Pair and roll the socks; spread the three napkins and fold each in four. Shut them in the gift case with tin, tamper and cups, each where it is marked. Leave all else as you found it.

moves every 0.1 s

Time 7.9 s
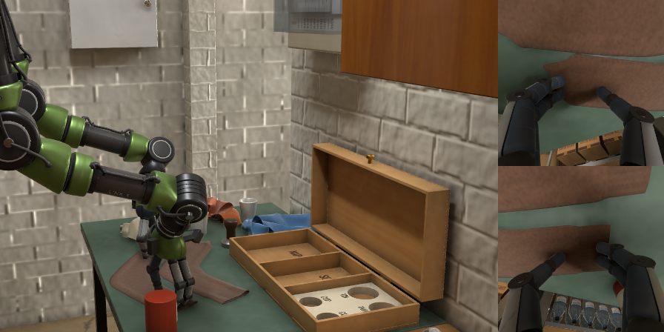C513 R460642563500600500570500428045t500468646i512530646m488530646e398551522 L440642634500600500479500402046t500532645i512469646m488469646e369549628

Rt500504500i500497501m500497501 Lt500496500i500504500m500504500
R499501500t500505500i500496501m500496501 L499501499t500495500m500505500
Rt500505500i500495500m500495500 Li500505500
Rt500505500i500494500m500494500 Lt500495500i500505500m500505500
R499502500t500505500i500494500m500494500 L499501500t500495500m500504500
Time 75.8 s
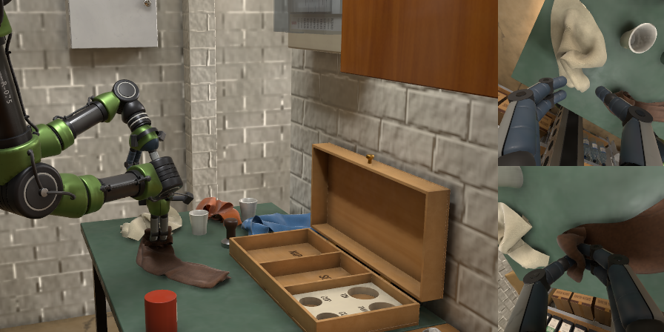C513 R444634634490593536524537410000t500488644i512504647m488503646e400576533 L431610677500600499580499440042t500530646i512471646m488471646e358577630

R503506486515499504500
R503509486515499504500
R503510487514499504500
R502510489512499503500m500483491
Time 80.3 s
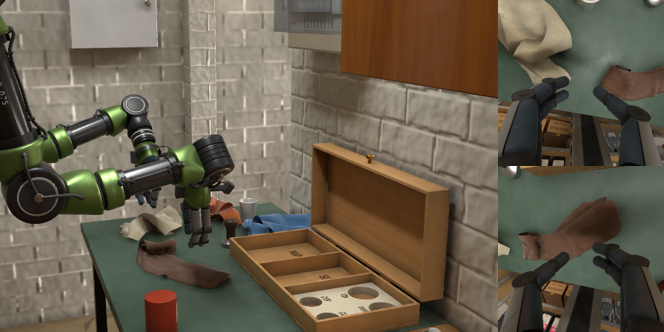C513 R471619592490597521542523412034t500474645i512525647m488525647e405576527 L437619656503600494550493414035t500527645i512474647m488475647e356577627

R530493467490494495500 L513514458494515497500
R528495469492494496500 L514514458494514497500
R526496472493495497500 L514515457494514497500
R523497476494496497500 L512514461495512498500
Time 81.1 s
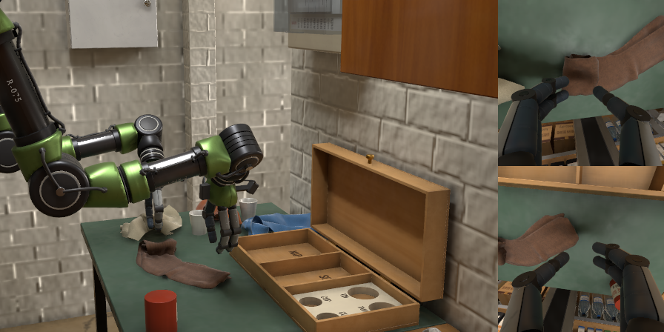C513 R485617577495600508551509414034t500474645i512525647m488525647e416573529 L444626635504598483528483405035t500527645i512474647m488475647e358577626

hold
hold
hold
L498499503498500499500
L496500507497501499500
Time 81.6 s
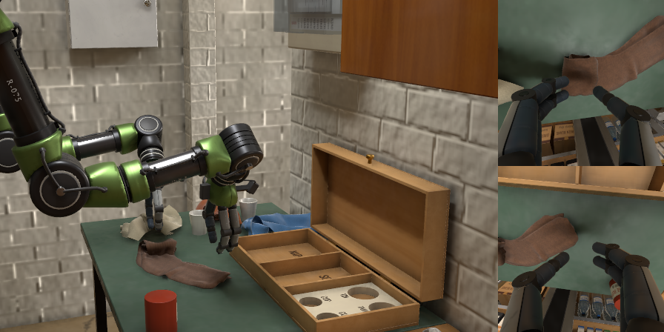C513 R485617577495600507551509414034t500474645i512525647m488525647e416573529 L444626635505598482527481406035t500527645i512474647m488475647e358577626

L493502513494501498500
L491506516491501497500
L490510516488500496500
L491515513486501496500
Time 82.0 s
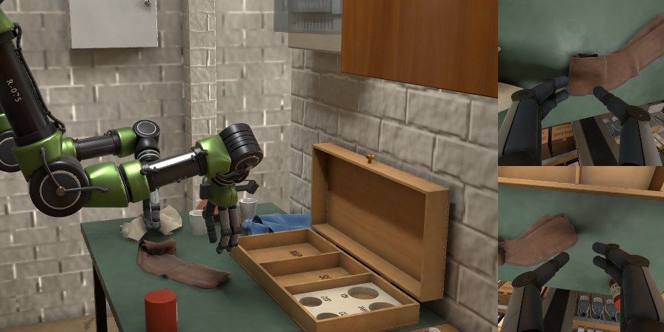C513 R485617577495600507551509414034t500474645i512525647m488525647e416573529 L442629640508595471526470408035t500527645i512474647m488475647e358577627

L493518508486501496500
L495520504487501497500
L497521500490500497500
L498520497493500498500
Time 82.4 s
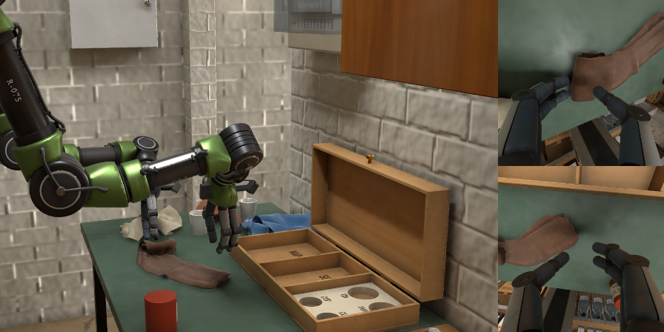C513 R485617577495600507551509414034t500474645i512525647m488525647e416573529 L440636641511590457523456413035t500527645i512474647m488475647e361577630

L499517495
L500512494
L500507496
hold
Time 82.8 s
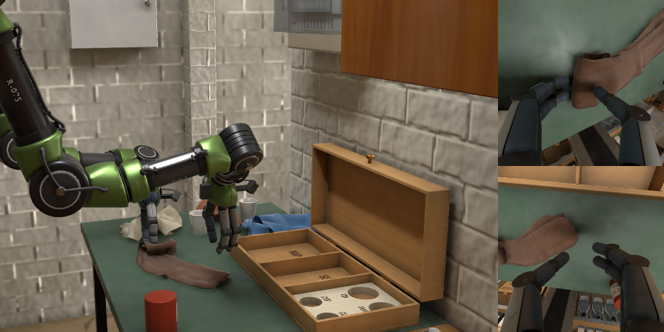C513 R485617577495600507551509414034t500474645i512525647m488525647e416573529 L440640639512589455523454414035t500527645i512474647m488475647e362576631

hold
hold
L500500498t500496500i500504500m500505500
L500501496t500495500i500505500m500506500
L501502495i500505500
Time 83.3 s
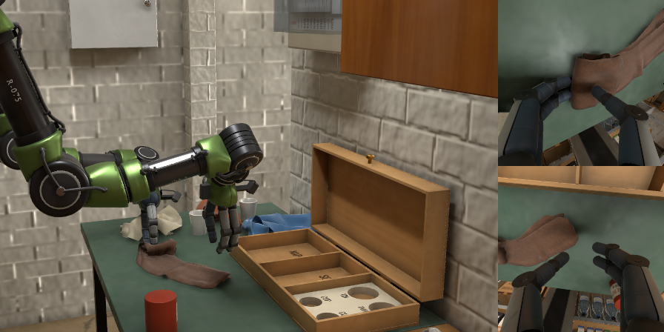C513 R485617577495600507551509414034t500474645i512525647m488525647e416573529 L441640639512589456523454414028t500523645i512478647m488479647e362576631

L501502495t500495500i500505500m500506500
L501501495t500495500i500505500m500506500
L500501495i500505500m500506500
L500502495t500495500i500505500m500506500
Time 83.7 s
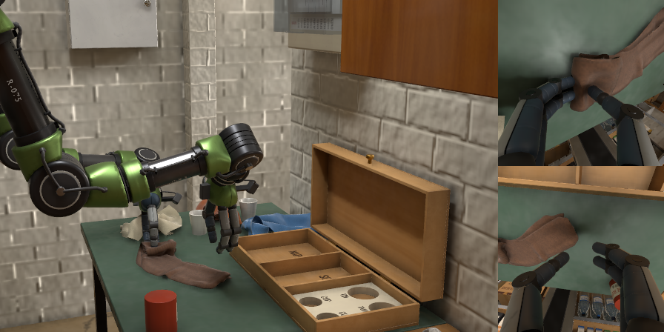C513 R485617577495600507551509414034t500474645i512525647m488525647e416573529 L441641637512589456523454414017t500518645i512483647m488485647e361577630

L500502495t500495500i500505500m500506500
L500502495i500505500m500506500
L500501495t500495500i500505500m500506500
L500501496t500495500i500506500m500506500
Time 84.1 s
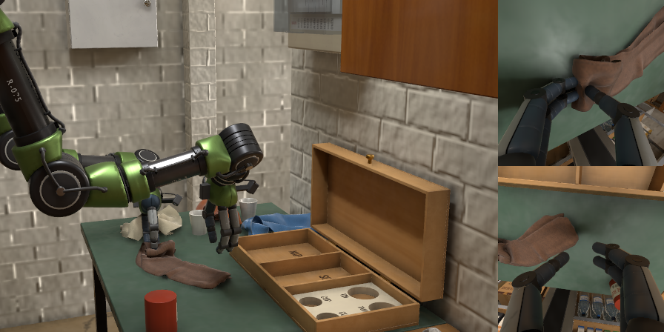C513 R485617577495600507551509414034t500474645i512525647m488525647e416573529 L442641636512589456523454414008t500514646i512488647m488491647e361577630

Lt500495500i500506500m500507500
Lt500494500i500506500m500507499
Lt500498499i500507499m500508498
Li500508499
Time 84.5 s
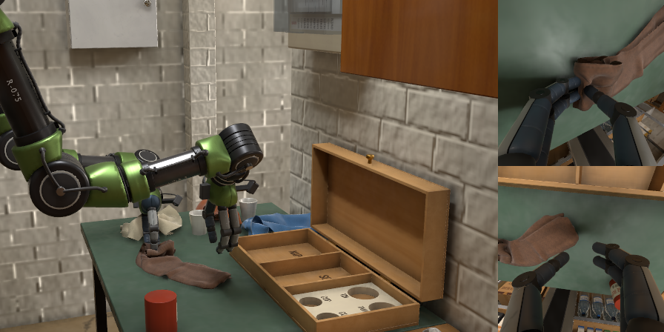C513 R485617577495600507551509414034t500474645i512525647m488525647e416573529 L442642635512589456523454414004t500514647i512492648m488493648e361577630

Li500508498m500504498
Lt500495498i500503498m500504498
Lt500486494i500509495m500511495
Lt500478490i500515492m500518491
Lt500473485i500520489m500522488
Lt500474486
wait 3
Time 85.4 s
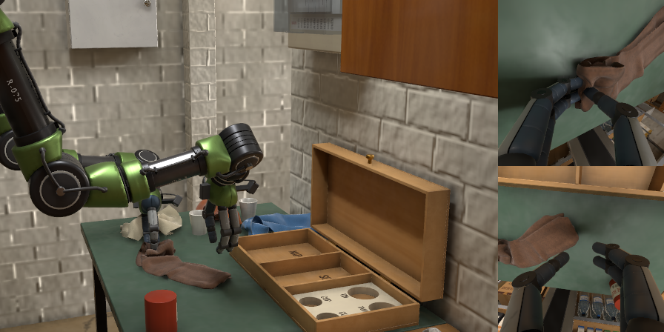C513 R485617577495600507551509414034t500474645i512525647m488525647e416573529 L442642635512589456523454414001t500512645i512494647m488495647e361577630

L499496501503500501500
L499492502507500502500
L499488502512500503500
L499485501516500504500
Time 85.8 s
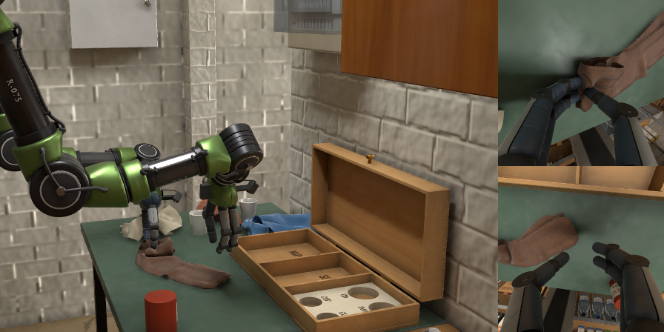C513 R485617577495600507551509414034t500474645i512525647m488525647e416573529 L441639636509593464524463410001t500512645i512494647m488495647e360577629

L499484500518500505500
L500485498519500505500
L500488496519499505500
L502490494520499505500
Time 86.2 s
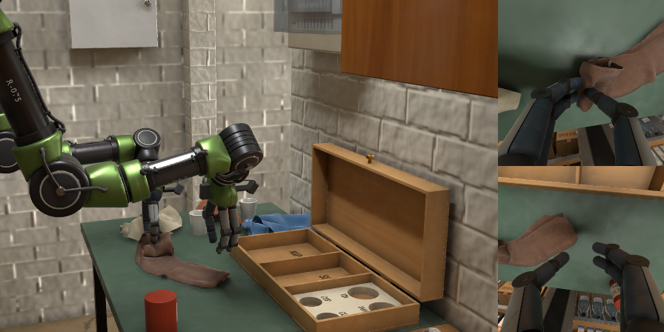C513 R485617577495600507551509414034t500474645i512525647m488525647e416573529 L442635636504599485526485405000t500512645i512494647m488495647e357577626

L502492490519499505500
L503493487519499505500
L504494484519498506500
L505495482519498505500
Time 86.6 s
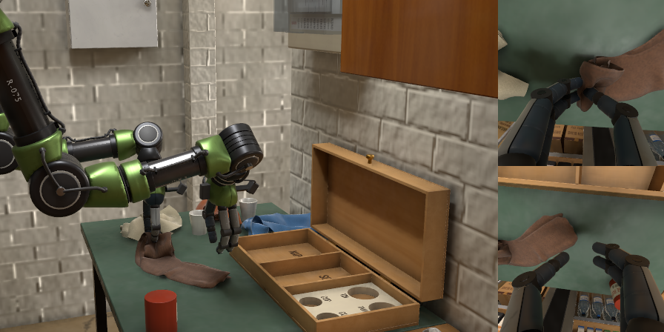C513 R485617577495600507551509414034t500474645i512525647m488525647e416573529 L443633632497600508528509404000t500511645i512494647m488495647e355577624

L505496483516498504500
L504498486513499503500
L502499491
hold
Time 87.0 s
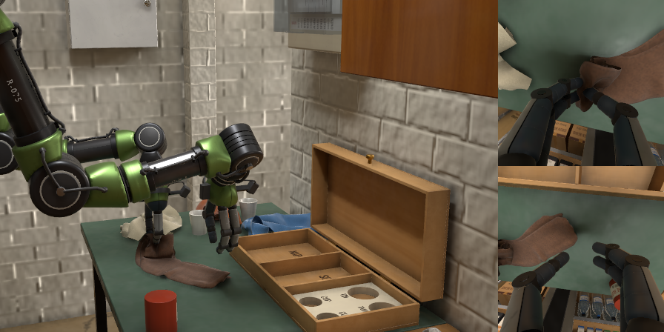C513 R485617577495600507551509414034t500474645i512525647m488525647e416573529 L444632628493597522528523407000t500511645i512494647m488495647e357577623

hold
R499499500
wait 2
L500499496503499501500
L502499493506498502500
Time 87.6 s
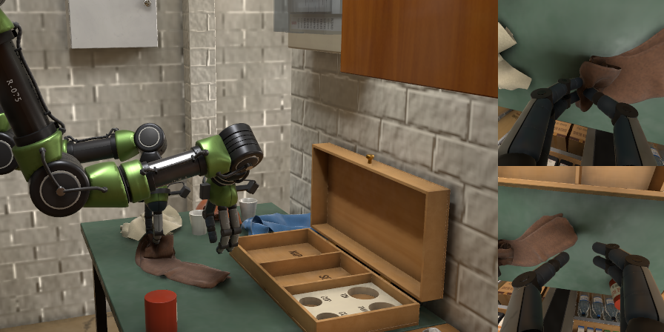C513 R485617577495600507551509414034t500474645i512525647m488525647e416573529 L444632628493597523529524407000t500511645i512494647m488495647e357577623

L504500488511497504500
L506501485514497505500
L507501482516497505500
L507501481517496505500
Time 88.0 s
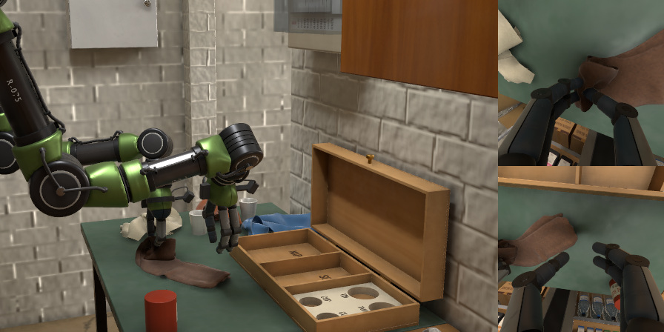C513 R485617577495600507551509414034t500474645i512525647m488525647e416573529 L446633624487592536530539413000t500511644i512494647m488495648e362577622

L507502482517495506500
L507504482516494506500
L508508483515494506500t500477488
L508511484514494506500
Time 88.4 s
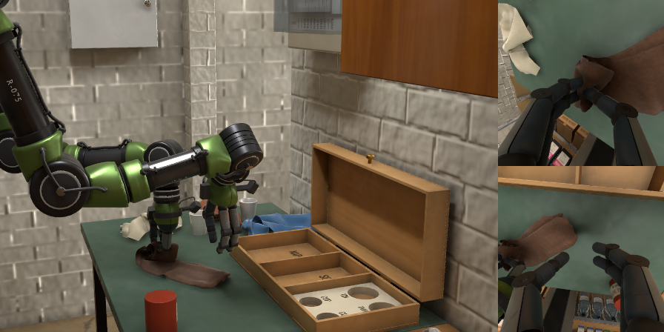C513 R485617577495600507551509414034t500474645i512525647m488525647e416573529 L448634618477582552531557424000t500510644i512494647m488495648e370575619

L506511487512495505500
L504508491509496503500
L502505495506498502500
hold
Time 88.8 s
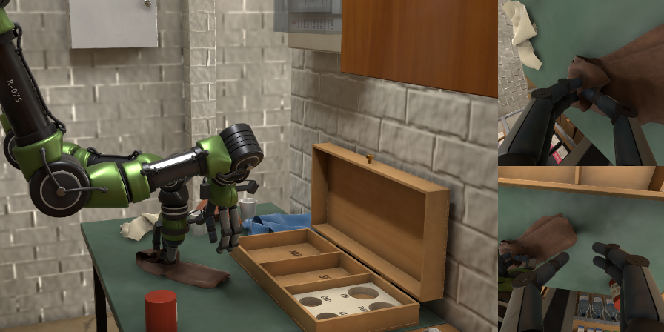C513 R486617577495600507551509414034t500474645i512525647m488525647e416573529 L450637615471574561532567433000t500510644i512494647m488495648e378573615

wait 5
L499500501
hold
hold
hold
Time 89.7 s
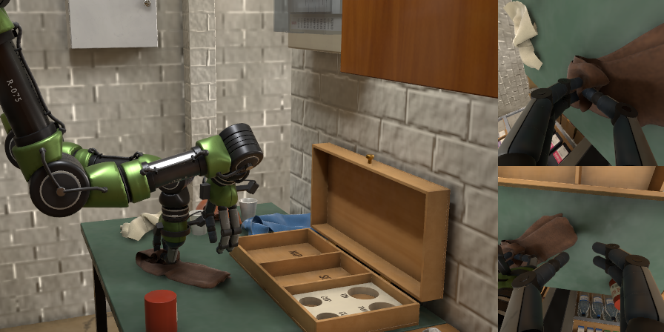C513 R486617577495600507551509414034t500474645i512525647m488525647e416573529 L450637615470573561532568434000t500510644i512494647m488495648e378573615

Li500519490
Lt500485492i500511493m500513492
Lt500503499i500494499m500494498
Lt500517502i500482500m500480499
Lt500520502i500479500m500481499
Lt500519502i500481501m500480500
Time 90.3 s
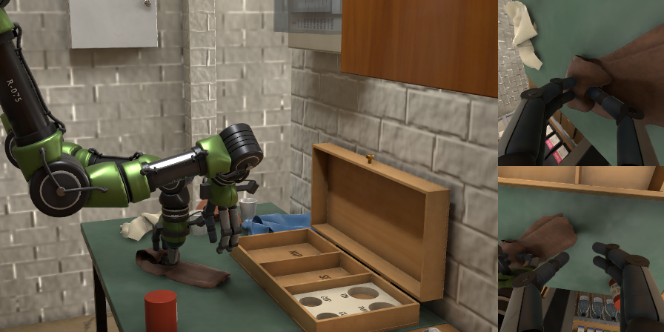C513 R486617577495600507551509414034t500474645i512525647m488525647e416573529 L450637615470573561532568434024t500522645i512481647m488480647e378573615

Li500491500m500491500
L499500500t500508500
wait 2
L499500501t500506501
hold
L498499501
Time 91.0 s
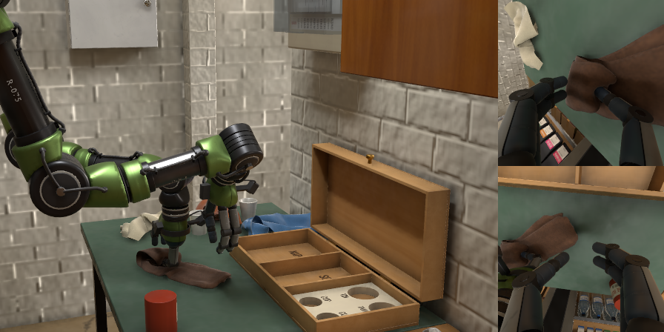C513 R485617577495600507551509414034t500474645i512525647m488525647e416573529 L450637615470573561532568434040t500529645i512472647m488471647e378573615

L498499501t500506502
L498499502
L498499502
L498499502
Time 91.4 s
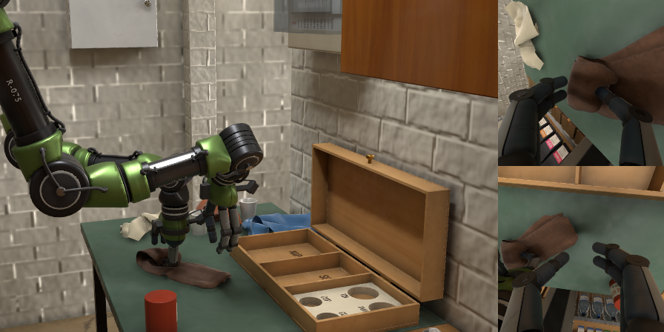C513 R485617577495600507551509414034t500474645i512525647m488525647e416573529 L450637616470573561532568434042t500531646i512472647m488471647e378573615

L499499498497500499500t500503501
L502499494494500497500
L504498490490500495500
L505497489486500493500t500502500
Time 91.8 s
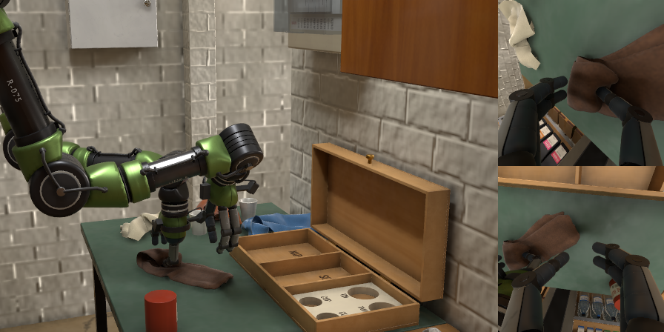C513 R486617577495600507551509414034t500474645i512525647m488525647e416573529 L451636614472578557534563430043t500532646i512472647m488471647e377573616

L503494491484500492500t500501500
R499499500 L501491496483499491500
L499486499482500491500t500498499
L499482501482500491500t500497499
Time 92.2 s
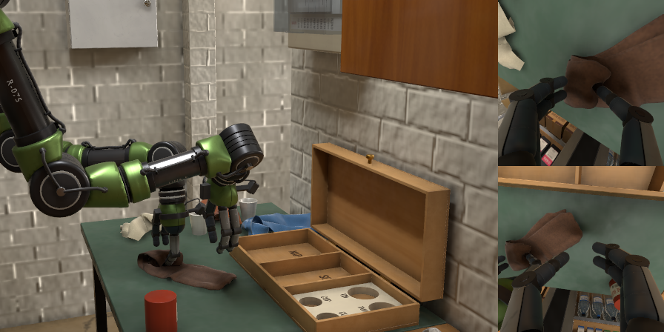C513 R486617577495600507551509414034t500474645i512525647m488525647e416573529 L452634611480589540539545420043t500532646i512472647m488471647e371575619

L498481501482500491500
L498482501483500492500t500498500
L497487503483500492500
L497490505483499492500
